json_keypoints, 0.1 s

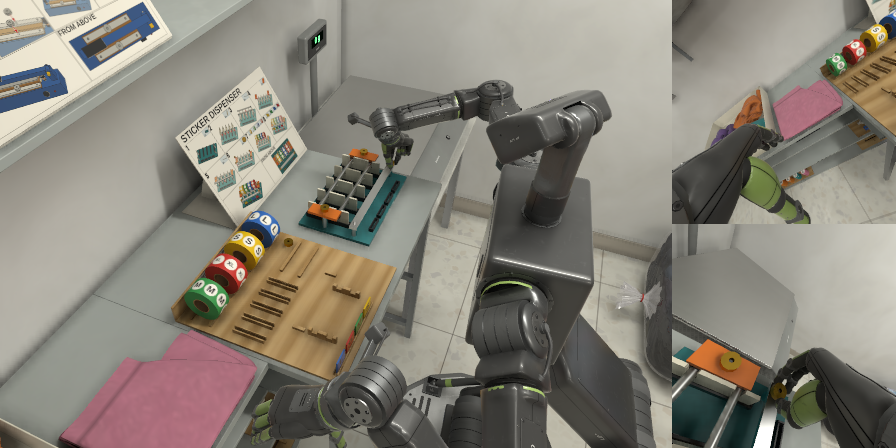R 391 -498 846, 0 0 -100, -22 -98 0, 11, tips 11 35 123, 26 63 126, 5 59 123, -10 43 56, -22 42 51. L 310 439 1019, -1 0 -100, -100 0 1, 96, tips 15 12 123, 21 -106 124, 4 -106 125, -13 -107 122, -28 -104 102. Base. Camera 147 783 1792, 23 -70 -68, -95 -31 0
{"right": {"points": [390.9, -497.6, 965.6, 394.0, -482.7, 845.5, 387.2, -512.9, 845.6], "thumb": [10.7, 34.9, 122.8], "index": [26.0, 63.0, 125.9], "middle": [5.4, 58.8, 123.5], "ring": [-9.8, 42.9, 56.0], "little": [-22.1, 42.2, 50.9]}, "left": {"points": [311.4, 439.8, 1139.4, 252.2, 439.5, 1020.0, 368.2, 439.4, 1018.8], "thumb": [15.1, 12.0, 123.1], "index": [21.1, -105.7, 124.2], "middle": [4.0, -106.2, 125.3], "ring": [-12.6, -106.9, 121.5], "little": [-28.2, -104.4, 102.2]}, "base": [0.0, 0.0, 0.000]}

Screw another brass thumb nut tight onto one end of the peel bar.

{"right": {"points": [391.3, -498.6, 964.1, 394.3, -489.0, 844.1, 386.5, -507.6, 844.1], "thumb": [24.8, 66.1, 107.4], "index": [20.3, 40.0, 116.4], "middle": [5.3, 48.4, 118.6], "ring": [-9.9, 43.0, 55.7], "little": [-21.6, 41.8, 51.1]}, "left": {"points": [311.6, 439.4, 1139.6, 252.5, 439.2, 1020.1, 368.5, 439.1, 1019.0]}}
